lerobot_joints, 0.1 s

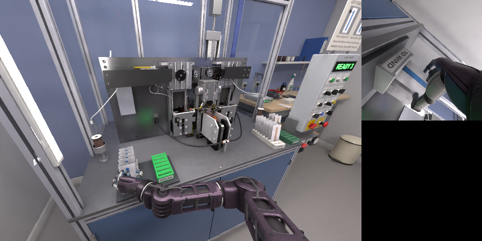R joints 59 35 -81 118 -17 -43 -7, 546 36 97, 100 2 -8, -2 100 0, 36, tips 13 6 94, 13 73 95, 5 36 62, -8 34 56, -18 33 50. Torso joints 624. Base. Head -20 26. Camera 137 -33 497, 85 -31 -43, -34 -94 0
{"j1.pos": 59.4, "j2.pos": 35.0, "j3.pos": -80.8, "j4.pos": 118.3, "j5.pos": -16.5, "j6.pos": -42.9, "j7.pos": -6.6, "grip.pos": 45, "thumb_x.pos": 12.7, "thumb_y.pos": 6.1, "thumb_z.pos": 93.6, "index_x.pos": 12.7, "index_y.pos": 73.3, "index_z.pos": 94.9, "middle_x.pos": 5.4, "middle_y.pos": 36.4, "middle_z.pos": 62.2, "ring_x.pos": -8.3, "ring_y.pos": 33.5, "ring_z.pos": 55.6, "little_x.pos": -18.2, "little_y.pos": 32.9, "little_z.pos": 49.6, "t1.pos": 623.8, "forward.pos": 0.0, "left.pos": 0.0, "turn_left.pos": 0.0, "pan.pos": -20.0, "tilt.pos": 25.7}

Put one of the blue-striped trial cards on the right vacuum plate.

{"j1.pos": 59.4, "j2.pos": 35.0, "j3.pos": -80.8, "j4.pos": 118.1, "j5.pos": -16.5, "j6.pos": -42.7, "j7.pos": -6.6, "grip.pos": 35, "thumb_x.pos": 12.7, "thumb_y.pos": 12.1, "thumb_z.pos": 93.6, "index_x.pos": 12.7, "index_y.pos": 66.5, "index_z.pos": 93.9, "middle_x.pos": 5.4, "middle_y.pos": 36.4, "middle_z.pos": 60.2, "ring_x.pos": -8.3, "ring_y.pos": 33.6, "ring_z.pos": 53.6, "little_x.pos": -17.2, "little_y.pos": 32.9, "little_z.pos": 47.6, "t1.pos": 623.8, "forward.pos": 0.0, "left.pos": 0.1, "turn_left.pos": 0.0, "pan.pos": -20.0, "tilt.pos": 25.7}
